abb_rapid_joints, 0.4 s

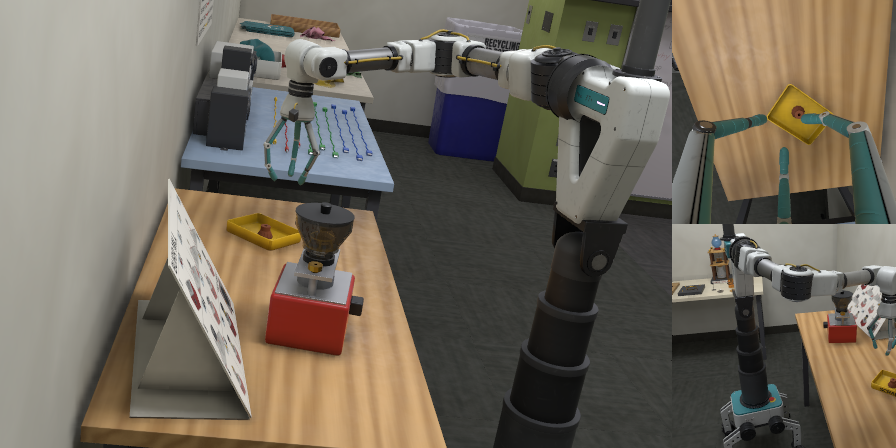R joints 76 79 -82 100 85 -84 70, 495 -548 178, 1 -1 -100, 66 -75 1, 60, tips 0 -36 199, 32 18 200, -31 18 200. Torso joints 405. Base. Camera 923 1397 772, -26 -91 -33, -96 23 14
MoveAbsJ [76.3,79.1,-82.3,100.0,85.3,-83.8,69.6], vmax, fine, tool0;
g_MoveTo 59.6;
Set_thumb [0.0,-36.2,199.2];
Set_index [31.6,18.2,199.8];
Set_middle [-31.0,18.3,199.6];
Set_torso [404.7];
Set_base [0.0,0.0,0.0];

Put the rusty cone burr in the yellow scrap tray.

MoveAbsJ [76.3,80.5,-81.9,103.2,85.8,-84.7,71.3], vmax, fine, tool0;
g_MoveTo 59.8;
Set_thumb [0.0,-36.3,199.2];
Set_index [31.7,18.2,199.8];
Set_middle [-31.1,18.4,199.6];
Set_base [0.0,-0.1,0.0];
